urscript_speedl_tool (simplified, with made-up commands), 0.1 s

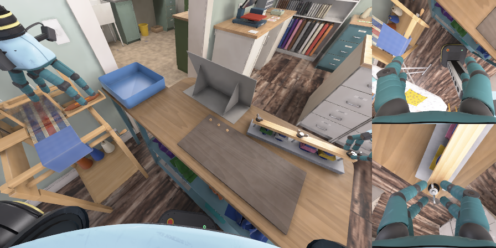R 684 477 233, 0 100 0, 4 0 100, 23, tips 19 -20 131, 19 20 131, -19 20 131, -19 -20 131. L -325 215 270, 0 100 0, 99 0 -11, 112, tips 19 66 131, 19 -66 131, -19 -66 131, -19 66 131. Base. Camera 579, 0 78 62, 100 0 0

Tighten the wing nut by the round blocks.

right: speedl(in_tool([0.002, -0.005, -0.019, 0.00, 0.00, -0.11]), a=5)
right: rq_move(201)
right: set_thumb([0.000, 0.000, 0.000])
right: set_index([0.000, 0.000, 0.000])
right: set_middle([0.000, 0.000, 0.000])
right: set_ring([0.000, 0.000, 0.000])
left: speedl(in_tool([0.000, 0.000, 0.000, 0.00, 0.00, 0.00]), a=5)
left: rq_move(0)
left: set_thumb([0.000, 0.000, 0.000])
left: set_index([0.000, 0.000, 0.000])
left: set_middle([0.000, 0.000, 0.000])
left: set_ring([0.000, 0.000, 0.000])
set_base([0.000, 0.000, 0.00])
